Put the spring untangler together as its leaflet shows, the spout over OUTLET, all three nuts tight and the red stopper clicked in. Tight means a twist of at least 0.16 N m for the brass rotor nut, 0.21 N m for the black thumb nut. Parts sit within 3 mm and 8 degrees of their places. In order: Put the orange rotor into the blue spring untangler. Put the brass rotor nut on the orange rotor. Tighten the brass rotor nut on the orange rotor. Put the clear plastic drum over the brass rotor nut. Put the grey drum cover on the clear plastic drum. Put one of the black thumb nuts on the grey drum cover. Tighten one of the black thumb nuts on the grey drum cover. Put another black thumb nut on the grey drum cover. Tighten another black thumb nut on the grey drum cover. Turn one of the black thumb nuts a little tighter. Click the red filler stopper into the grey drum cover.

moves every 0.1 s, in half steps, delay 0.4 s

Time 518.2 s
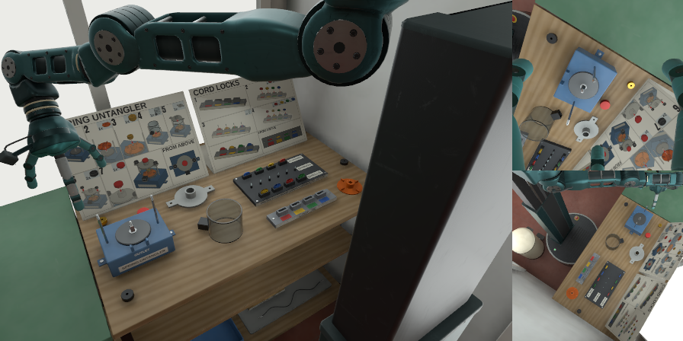C536 R398620401500600500447500585148t500416653i573542653m427542653e448542394

hold
R502506513503498501500t500506500i495497500m505497500
R503514534504494505500t500512500i490494500m510494500
R505528562509488509500t500511500i490494500m510494500
R507538585515484513500t500509500i491495500m509495500
R513542593515480513500t500506500i491495500m509495500
R517536587514478511500t500505500i491495500m509495500
R521536581513476509500t500505500i491495500m509495500e525546526
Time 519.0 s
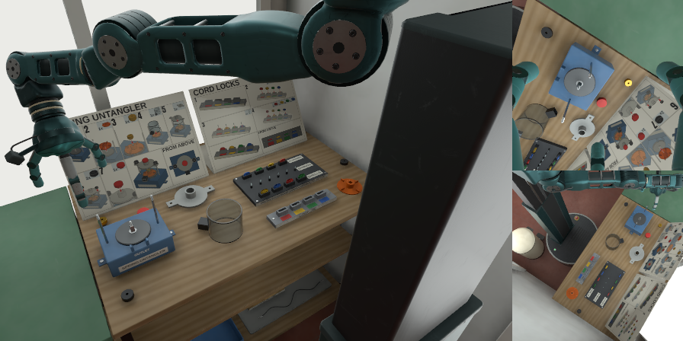C536 R398622407497600503444496582131t500426653i564537653m436537653e449545397

R529538584513472509500t500507500i491495500m509495500e530566526
R538542590512468507500t500508500i490495500m509495500e538564529
R549540594513464505500t500508500i490494500m510494500e539556530
R556540591512464503500t500508500i490494500m510494500e541554529
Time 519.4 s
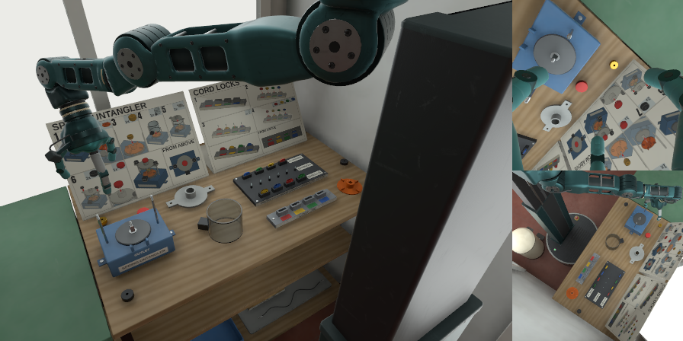C536 R402631426487598512432483572110t500434653i554531653m446531653e454553403

R566538584509462500500t500508500i490494500m510494500
R574536576505464497500t500508500i490494500m510494500
R582534570505464496500t500508500i489494500m511494500
R587532563505466496500t500511500i489494500m511494500
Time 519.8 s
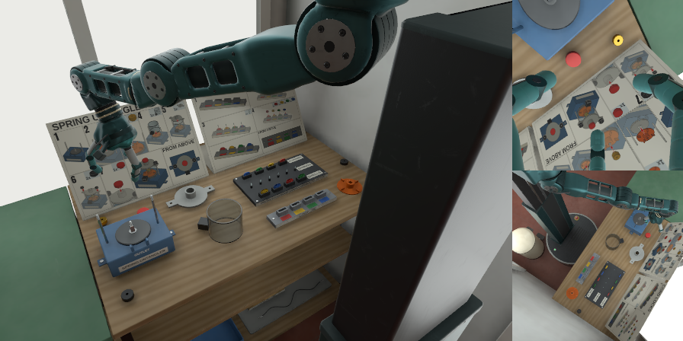C536 R411639445480597516418474551087t500443653i542524653m458524653e462566409

R595528555502470495500t500512500i489494500m511493500
R597524551499472494500t500513500i495497500m505497500
R601522545498474492500t500513499i495497499m505497499
R603520540498476492500t500507499i498499499
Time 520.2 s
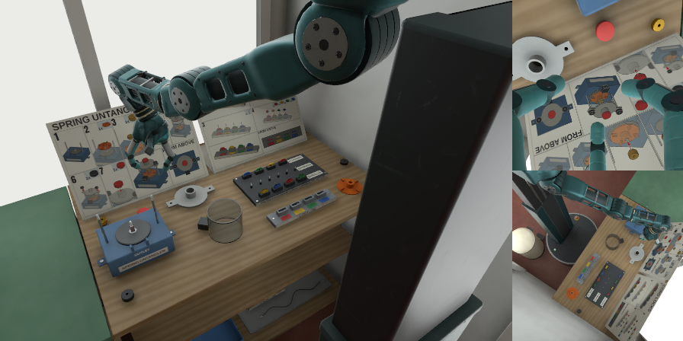C536 R428646460478597513407475527061t500454653i530517653m470517653e474577414

R606516532497480493500t500509497i486492494m514492494
R609514528497482493500t500502500i499499500m501499500
R610514523497484493500t500503501
R611512520497486495500t500502502
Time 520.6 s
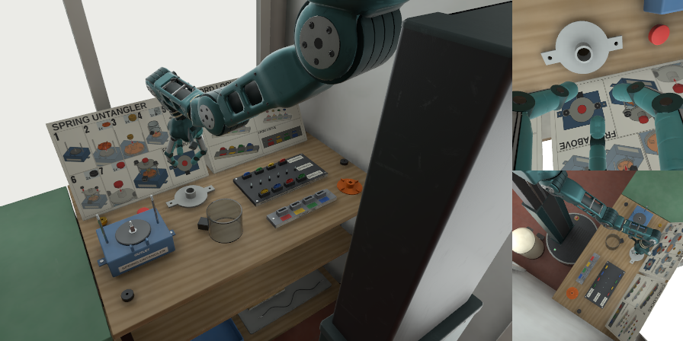C536 R450651470480598507402480508040t500469652i523513652m477513652e486586416

R610510517496486495500t500509497i489494495m511494495
R611508514496488495500t500501500i501501500m499501500
R613508509497490495500
R612508507500492496500i507504503m493504503
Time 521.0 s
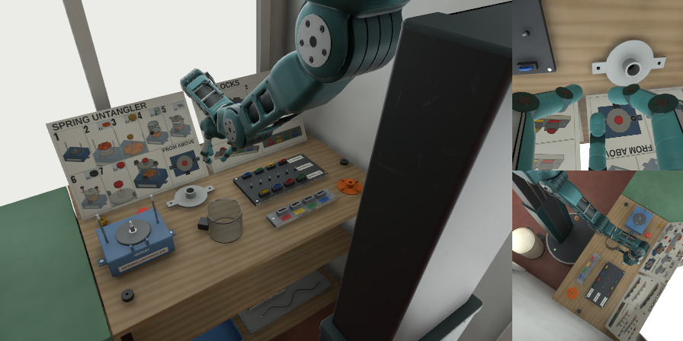C536 R473654475484599502401484497034t500473653i521512652m479512652e498594416

R611508505500492496500
R613506504500494496500
R614508503500494496500
R612510502500494496500
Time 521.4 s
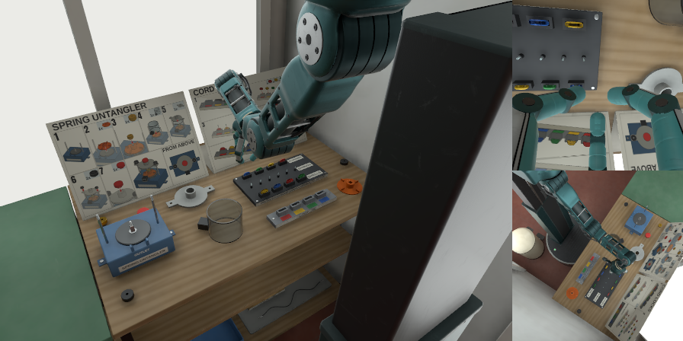C536 R497656477486599499402486489033t500475652i521512652m479512652e510600414

R612514502502494495500
R610516503502494495500
R612518502504494494500
R610520503504494494500
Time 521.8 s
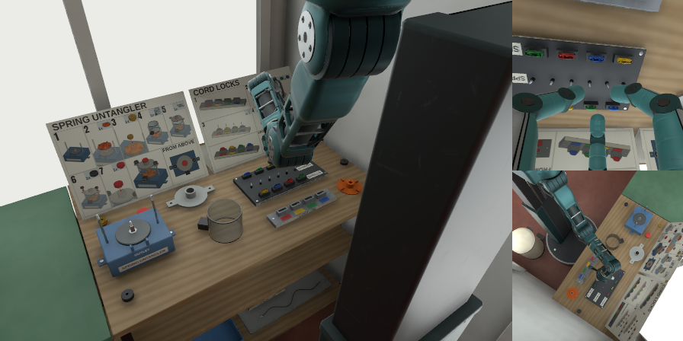C536 R521657477489599498402489485035t500474652i522513652m478513652e520604411

R608526504503492492500
R607530507503492492500
R605536508503490492500
R601540507503488492500
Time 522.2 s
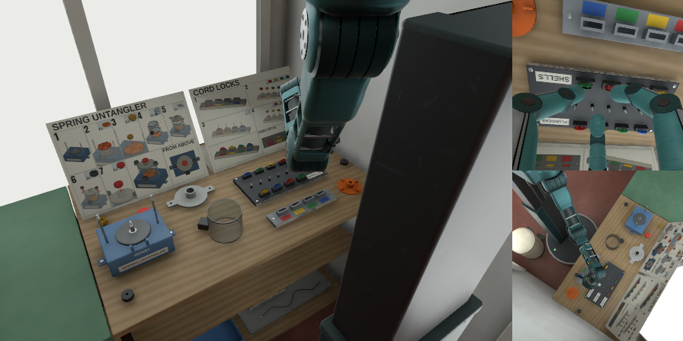C536 R544661478492600499402492480035t500474652i522513652m478513652e529606409

R587540505501488493500
R570536502502490495500
R549528501500492496500
R529520501501494497500
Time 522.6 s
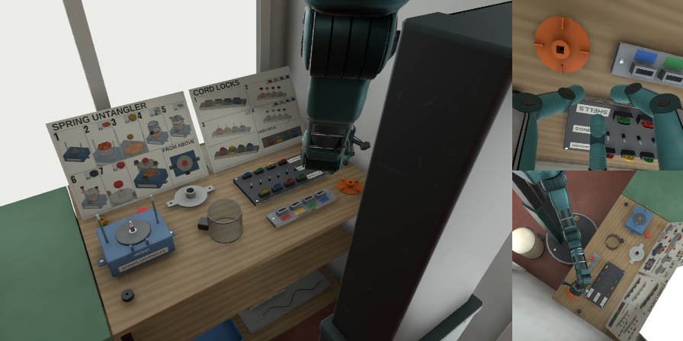C536 R567669479497600500404497473035t500474652i522513652m478513652e537604410

R513508500
hold
hold
R500500500
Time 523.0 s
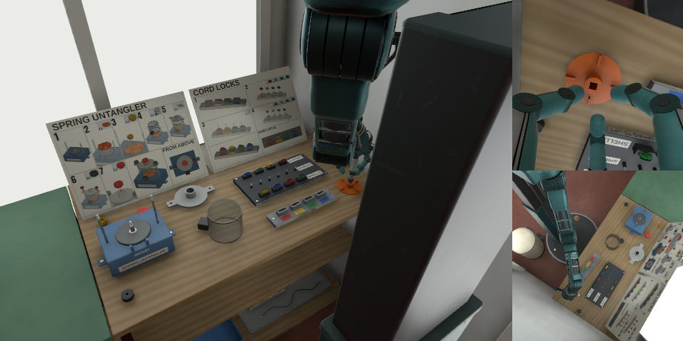C536 R578675479499600499406499467035t500474652i522513652m478513652e543602412

hold
R500502500
R500510500
R500520500
R501528502
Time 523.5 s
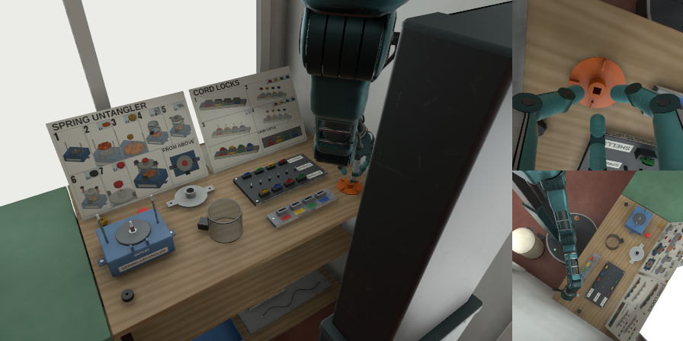C536 R579675479500600500406500466035t500474652i522513652m478513652e543602412

R499534503
R499528503
R500520500
R500508500
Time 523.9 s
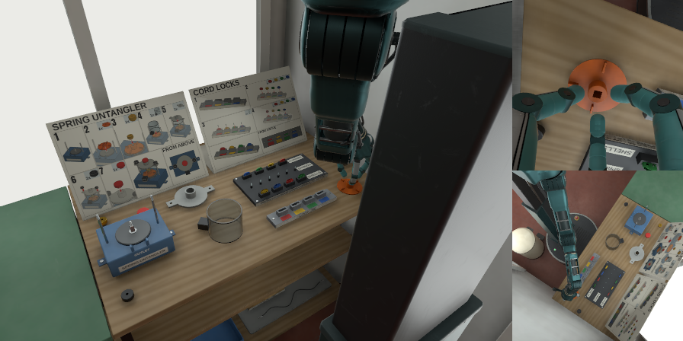C536 R579679479500600500406500466035t500474652i522513652m478513652e543601414

hold
hold
Rt500505500i496498500m504497500
hold
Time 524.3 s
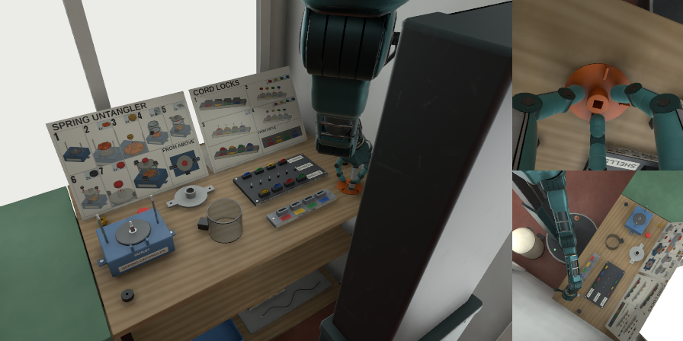C536 R579683480500600500406500467035t500474652i522513652m478513652e544599416

Rt500505500i496497500m505497500
Rt500505500i495497500m505497500
Rt500505500m505497500
Rt500500499i495497500m500500499
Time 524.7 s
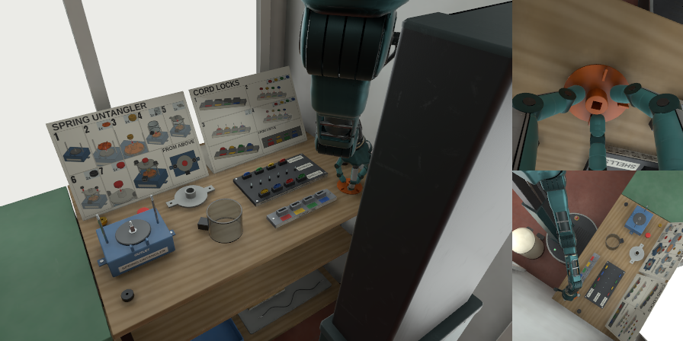C536 R579683479500600500406500466029t500478653i520511653m481511653e544599416

Rt500503498i496498498m505497497
Rt500507496i492495495m509495495
Rt500508497
R500500500i493496496
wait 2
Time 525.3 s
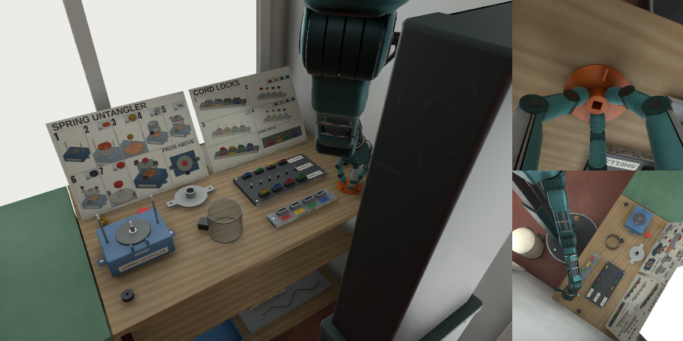C536 R579683479500600500406500467023t500480652i516509653m483510653e544599416

R500476500
R500450500499500498500
R500418500
R499396498i492496496m510494495
R500384500t500508497i491495496m511493495
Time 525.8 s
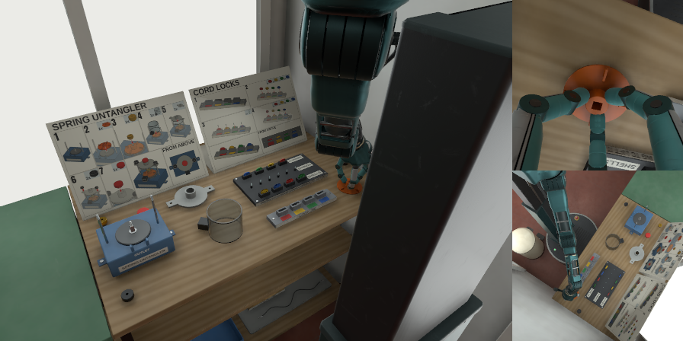C536 R579683479500600500406500467022t500481652i516509652m483510652e543600415

R500384500i490494495m511493494
R500394500m511493495
R500404500t500509496m510493495
R500426500m510493495
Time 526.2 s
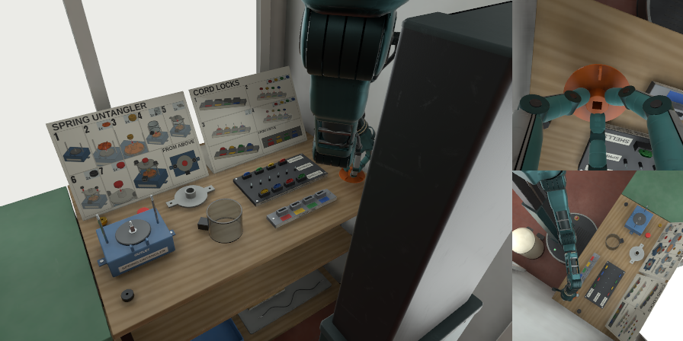C536 R579665479501600500406501466021t500481652i516509652m484509652e542603410

R500452500
R500476500t500507497i491495496m509494496
Rt500506498i493496497m507495497
Rm507495497
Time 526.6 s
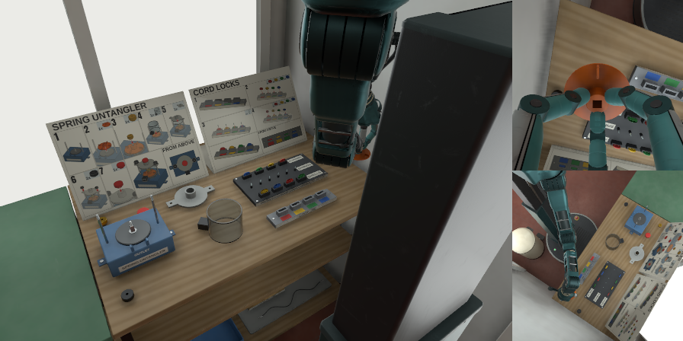C536 R579643479501600500406501466021t500481652i516509652m484509652e543602412

hold
Rm507495496
B500500505
B500500513
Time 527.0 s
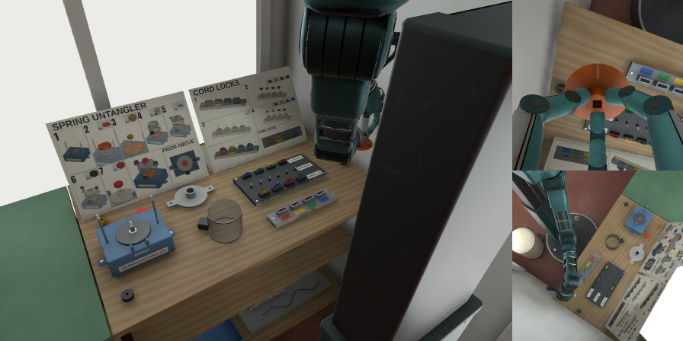C536 R579639479501600500406500466021t500481652i516509652m484509652e543601413

B500500524
R498500501 B500500533
R496500502 B500500542
B500500550
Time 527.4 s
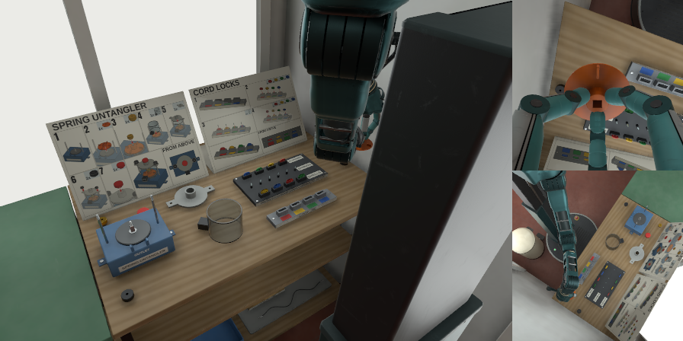C536 R578639480500600500406500466021t500481653i516509652m484509652e542601414

R497498499500498500500 B500500558
B500500565
B500500571
B500500576
